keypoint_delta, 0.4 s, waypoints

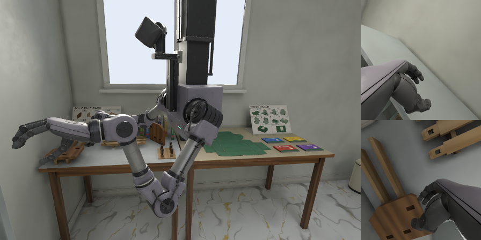R -686 554 1289, -72 45 -53, 34 89 29, 44, tips 15 17 125, 23 76 125, 5 76 125, -11 40 66, -27 37 59. L -361 217 436, -68 61 -40, 62 77 12, 49, tips 15 -15 124, 23 -79 126, 5 -79 125, -14 -80 122, -35 -80 110. Base. Camera 1438, 1 28 96, 100 -2 0

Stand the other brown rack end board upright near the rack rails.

R502505498482496525492504518t500500500i500500500r500500500l500501500 L500500500503503500497496499t500500500i500500500m500501500r500500500l500500499 B500500500
